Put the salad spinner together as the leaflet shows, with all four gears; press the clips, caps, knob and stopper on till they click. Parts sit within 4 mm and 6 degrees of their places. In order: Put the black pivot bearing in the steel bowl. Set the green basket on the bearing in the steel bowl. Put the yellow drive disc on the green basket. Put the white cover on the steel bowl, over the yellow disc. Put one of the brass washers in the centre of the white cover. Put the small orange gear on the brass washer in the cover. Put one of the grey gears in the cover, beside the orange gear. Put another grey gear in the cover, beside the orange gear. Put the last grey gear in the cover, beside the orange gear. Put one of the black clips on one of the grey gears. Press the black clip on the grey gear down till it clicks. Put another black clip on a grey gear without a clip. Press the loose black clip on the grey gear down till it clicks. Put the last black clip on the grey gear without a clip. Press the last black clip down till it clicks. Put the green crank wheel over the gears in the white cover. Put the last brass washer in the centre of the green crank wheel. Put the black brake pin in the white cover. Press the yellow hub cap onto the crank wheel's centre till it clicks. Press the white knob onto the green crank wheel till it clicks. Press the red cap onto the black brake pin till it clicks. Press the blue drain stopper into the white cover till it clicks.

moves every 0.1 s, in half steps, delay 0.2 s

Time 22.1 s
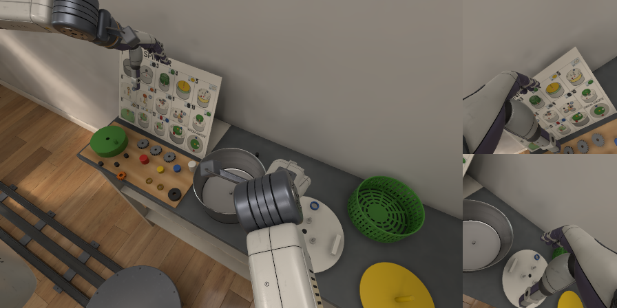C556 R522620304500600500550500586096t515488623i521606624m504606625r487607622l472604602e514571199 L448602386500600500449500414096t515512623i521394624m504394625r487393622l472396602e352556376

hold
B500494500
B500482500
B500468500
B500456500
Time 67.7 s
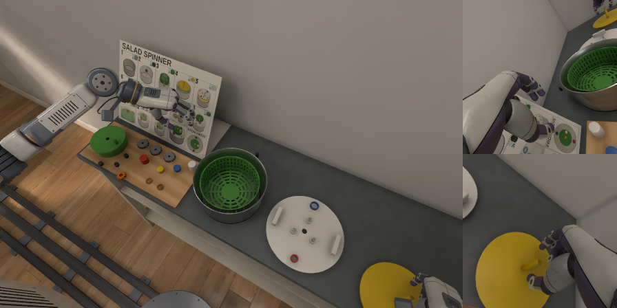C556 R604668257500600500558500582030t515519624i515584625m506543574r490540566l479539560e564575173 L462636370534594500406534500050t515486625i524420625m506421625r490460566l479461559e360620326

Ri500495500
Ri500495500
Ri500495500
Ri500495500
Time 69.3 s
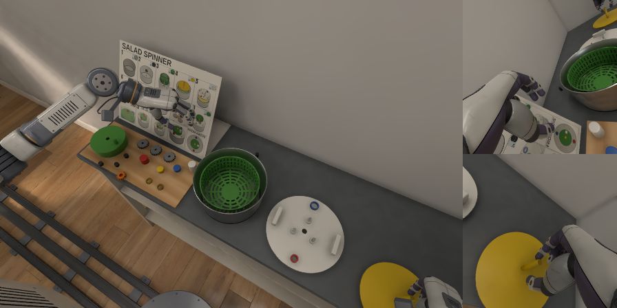C556 R604668257500600500558500582018t515521624i516564625m506543574r490540566l479539560e564575173 L462636370534594500406534500050t515486625i524420625m506421625r490460566l479461559e360620326

Rt500502500
hold
hold
Re496508498
hold
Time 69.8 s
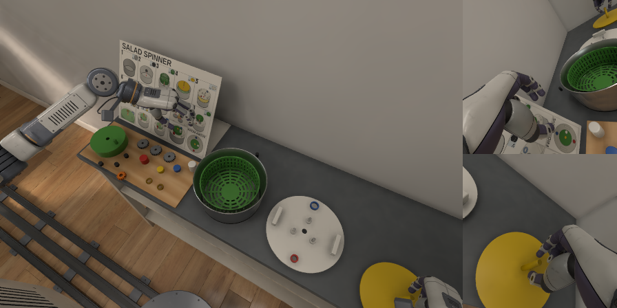C556 R604668257500600500558500582016t515525624i516568626m506543574r490540566l479539560e564575173 L462636370534594500406534500050t515486625i524420625m506421625r490460566l479461559e360620326

R500502500e495510496
Re495514496
hold
Re495510491
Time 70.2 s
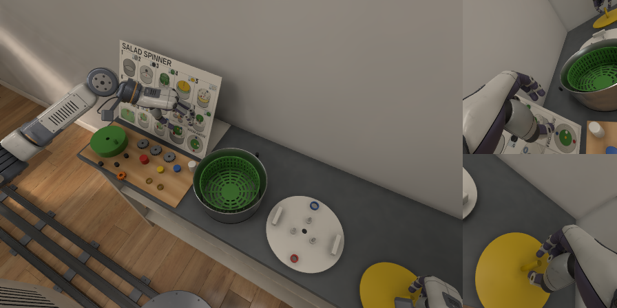C556 R604668257500600500558500582016t515525624i516568626m506543574r490540566l479539560e563578172 L462636370534594500406534500050t515486625i524420625m506421625r490460566l479461559e360620326

Re493518492
hold
Re492518491
Re489530488
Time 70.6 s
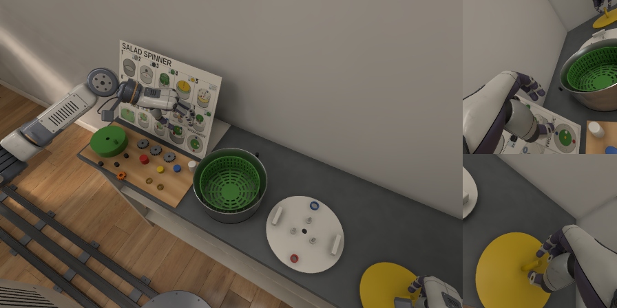C556 R604668257500600499558501582016t515525624i516568626m506543574r490540566l479539560e562580170 L462636370534594500406534500050t515486625i524420625m506421625r490460566l479461559e360619326

Re485538486
R500498500e483540487
Re480546486
Re474560487
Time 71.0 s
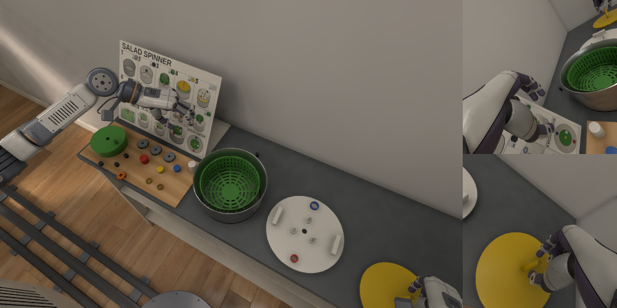C556 R604668257500600500558500582016t515525624i516568626m506543574r490540566l479539560e560587168 L462636370534594500406534500050t515486625i524420625m506421625r490460566l479461559e360620326

Re468570489
Re462580494
Re459582501
Re458582508
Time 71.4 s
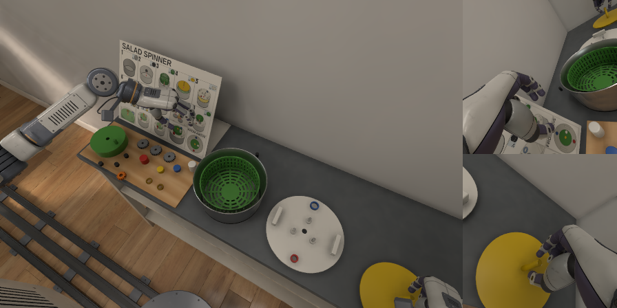C556 R604668257500600500558500582016t515525624i516568626m506543574r490540566l479539560e554600166 L462636370534594500406534500050t515486625i524420625m506421625r490460566l479461559e360620326

Re465564511
hold
hold
hold
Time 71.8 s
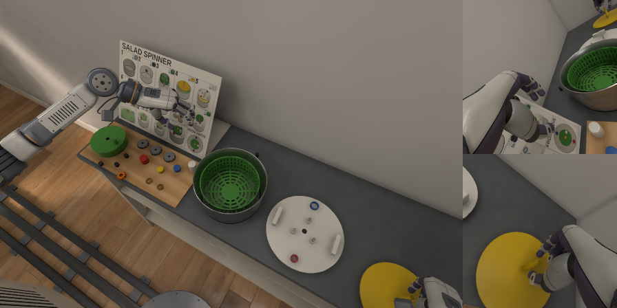C556 R604668257500600500558500582016t515525624i516568626m506543574r490540566l479539560e547613167 L462636370534594500406534500050t515486625i524420625m506421625r490460566l479461559e360620326

hold
R500498500t500499500i500501500
R500484500t500498500i500502500
R500468500
R500458500
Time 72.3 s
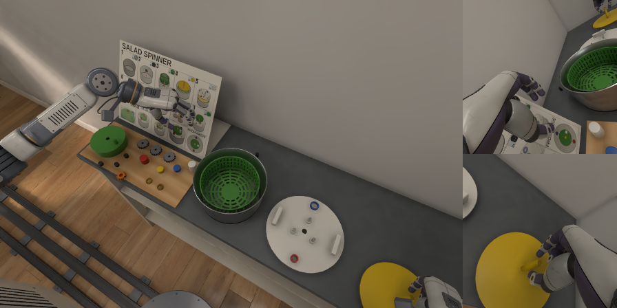C556 R604667257500600500558500582017t515524624i516569626m506543574r490540566l479539560e547612167 L462636370534594500406534500050t515486625i524420625m506421625r490460566l479461559e360620326

R500458500
R500474500
R500488500
hold
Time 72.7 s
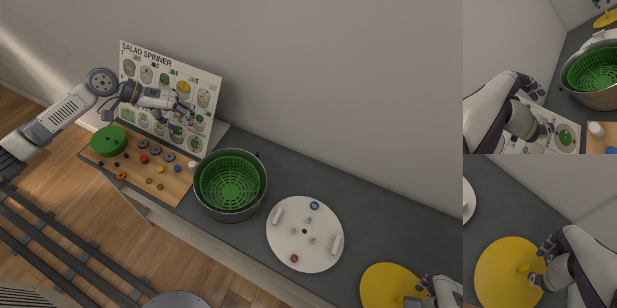C556 R604659257500600500558500582019t515523624i516570626m506543574r490540566l479539560e549609166 L462636370534594500406534500050t515486625i524420625m506421625r490460566l479461559e360620326

hold
hold
R500524500t500506500i500494500
R500544500
R500548500t500505500i500494500
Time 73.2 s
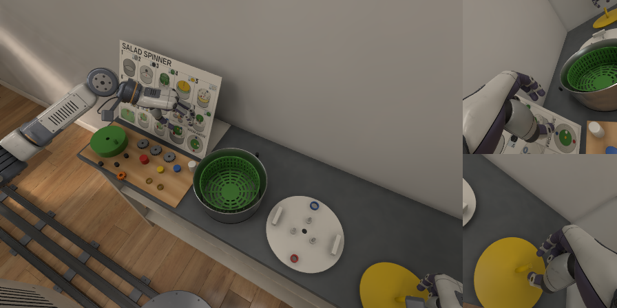C556 R603662257500600499558501582014t515526624i516567626m506543574r490540566l479539560e549609166 L462636370534594500406534500050t515486625i524420625m506421625r490460566l479461559e360620326

R501534502t500504500i500494500
R500518500t500504500i500494500
Rt499504500i500494500
Rt500504500i501493500
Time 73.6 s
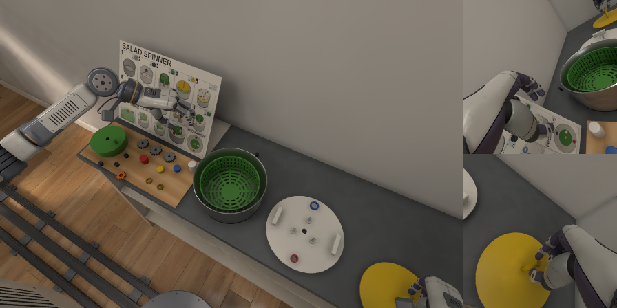C556 R604668257500600500558500582006t515531624i516560626m506543574r490540566l479539560e547612168 L462636370534594500406534500050t515486625i524420625m506421625r490460566l479461559e360620326

R500500500t500505500i501496500
Rt500501500
Rt501506498i501492497m500500499r500500499
Rt501511496i502487495m500500497r500500497l501501498
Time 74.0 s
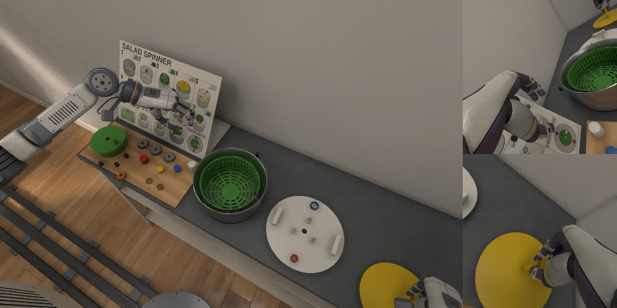C556 R604668257500600500558500582001t515533625i516556626m506543574r490540566l479539559e547612167 L462636370534594500406534500050t515486625i524420625m506421625r490460566l479461559e360620326

Rt501515495i502484494
Rm500500497r500500497l501500497
R500492500t502515495m500500497r500500497l500500497
R500480500m500500497r500500497
R487466510500498500500m500500497r500500497l500500498
R465456527500494500500i503485494m500500497r500500497l500501498
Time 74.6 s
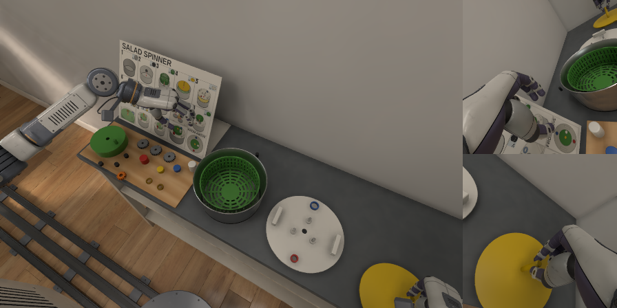C556 R604667257500600500558500582000t515534624i516555626m506544569r490540561l479539555e547612167 L462636370534594500406534500050t515486625i524420625m506421625r490460566l479461559e360620326

R441450546500490500500
R425452558500490500500m500500497r500501498l500501498
R414456564500488500500
R414460564501488502500
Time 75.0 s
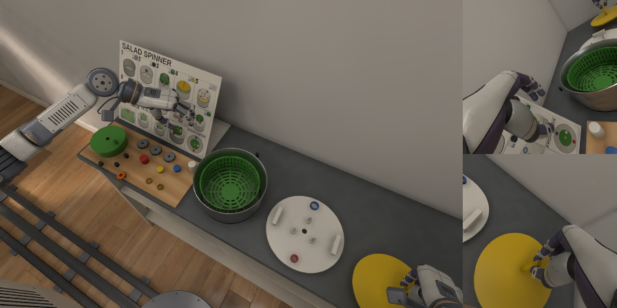C556 R593658265500600499553500585000t515534624i517555626m506544566r490540558l479540553e549611168 L462636370534594500406534500050t515486625i524420625m506421625r490460566l479461559e360620326

R414460564501486502500m500501498r499501499l500501499
R414458564501488502500
R412458563500488500500
R414458564500488500500r500501499
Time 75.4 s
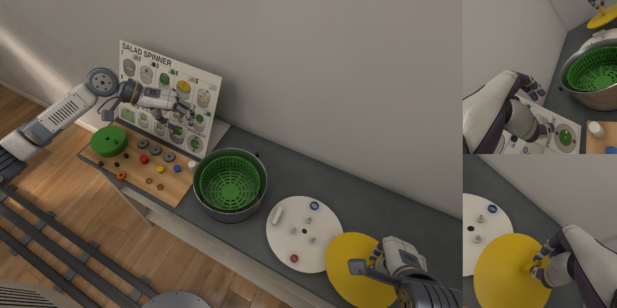C556 R576650278500600500546500589001t515534624i517555626m506545563r490541557l478541552e551613175 L462636370534594500406534500050t515486625i524420625m506421625r490460566l479461559e360620326

R413458565500486500500
R413458565501486502500
R413460565501486502500
R413458565501488502500
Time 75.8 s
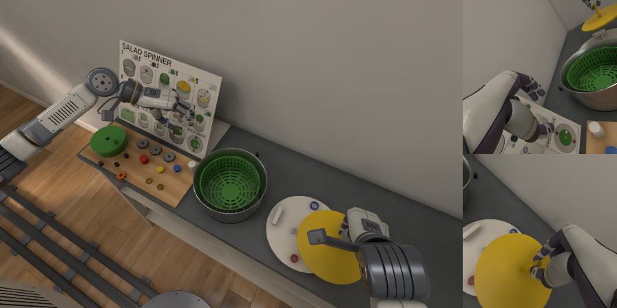C556 R559641290500600500538500593001t515534624i517555626m506545563r490542556l478542551e553618189 L462636370534594500406534500050t515486625i524420625m506421625r490460566l479461559e360620326

R414460564500488500500
R413462565500486500500
R411468566500486500500
R411474566500488500500
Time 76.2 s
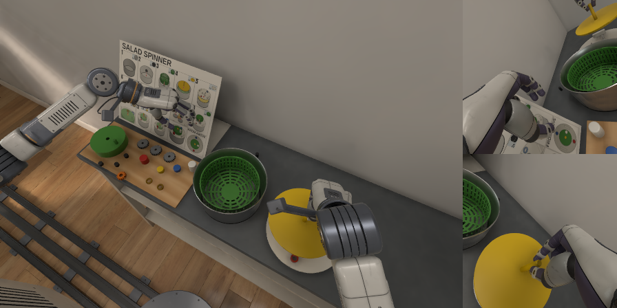C556 R541634304500600500529500596001t515534624i517555626m506545563r490542556l478542551e552623208 L462636370534594500406534500050t515486625i524420625m506421625r490460566l479461559e360620326

R409482567500488500500
R407488568500486500500
R407498568501486502500
R409504567501488502500
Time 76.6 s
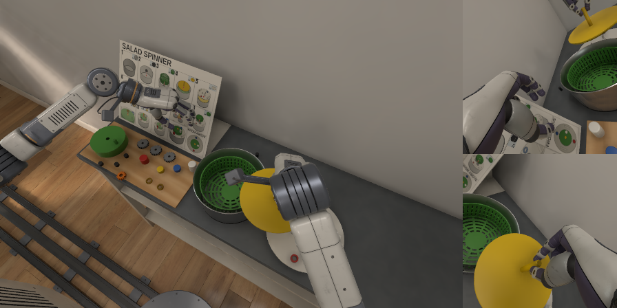C556 R523630317500600500520500598001t515534624i517555626m506545563r490542556l478542551e546625229 L462636370534594500406534500050t515486625i524420625m506421625r490460566l479461559e360620326

R409508567500488500500
R409510567500488500500t503515495r500501500
R424520553500490500500
R454534532
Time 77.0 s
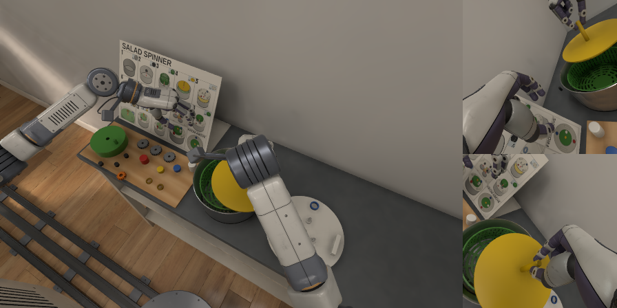C556 R504631331500600500512500599001t515534624i517555626m506545563r490542556l478542551e537626245 L462636370534594500406534500050t515486625i524420625m506421625r490460566l479461559e360620326

R482532513503498501500
R497518502503498501500
R502504499
hold
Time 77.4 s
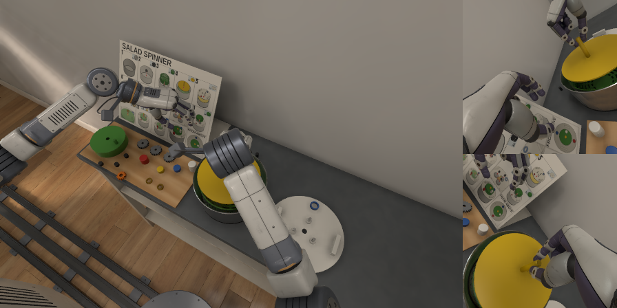C556 R498637335500600500509500600001t516534624i517555626m506545563r490543556l478542551e533628248 L462636370534594500406534500050t515486625i524420625m506421625r490460566l479461559e360620326

hold
R499510498502500499500
R501522497503500498500
R501530497504500495500
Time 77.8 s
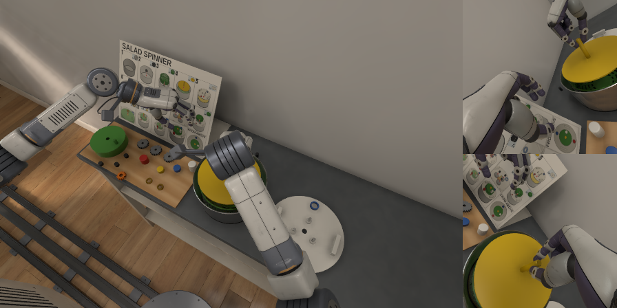C556 R498637335500600501509499600001t516534624i517555626m506545563r490543556l478542551e533628247 L462636370534594500406534500050t515486625i524420625m506421625r490460566l479461559e360620326

R501532497504500495500
R499526498
R499518498
R500512500
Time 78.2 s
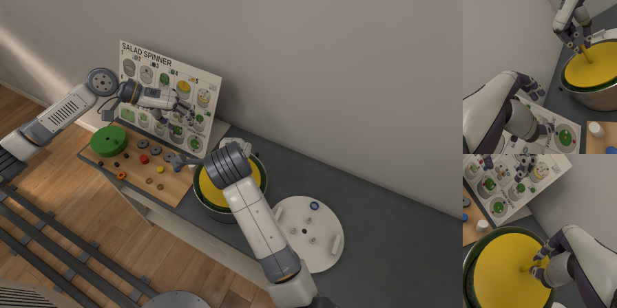C556 R498643335503600503509497600001t516534624i517555626m506545563r490543556l478542551e532631243 L462636370534594500406534500050t515486625i524420625m506421625r490460566l479461559e360620326

R500510500
R500506500
R500504500
R500502500
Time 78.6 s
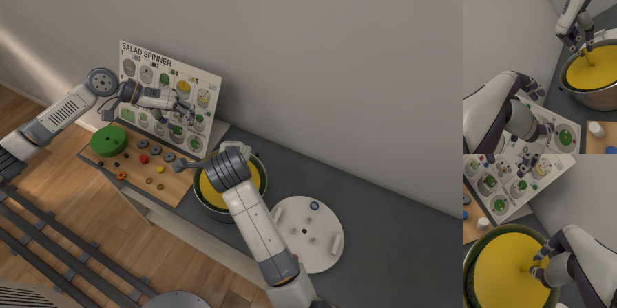C556 R498646335503600503509497600001t516534624i517555626m506545563r490543556l478542551e532631242 L462636370534594500406534500050t515486625i524420625m506421625r490460566l479461559e360620326

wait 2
R500502500t502508498i501493498
R500504500t500499500i500499500
Rt500498500i500502500
Rt500496500i500504500
Rt500495500i499508499m500500502r500499502l500499501
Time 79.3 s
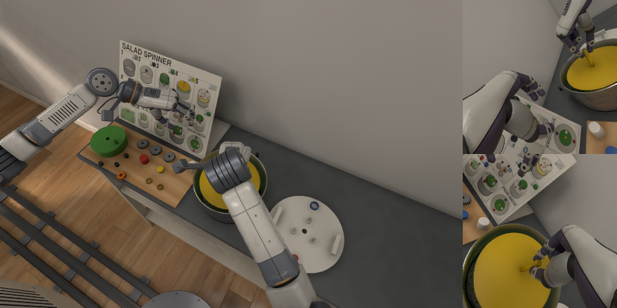C556 R498646335503600503509496600004t516532624i517557626m506545563r490543556l478542551e532632242 L462636370534594500406534500050t515486625i524420625m506421625r490460566l479461559e360620326

Ri498507499m500497504r500498504l500498504
Rt499500500i498504500m500499507r500499503l500499503
R500490500t500494500i499508500m500500504r500499506l501498504 L511498491501502502500t500495500i500505500m500505500
R500474500m500500503l501498503 L533498476503504505500
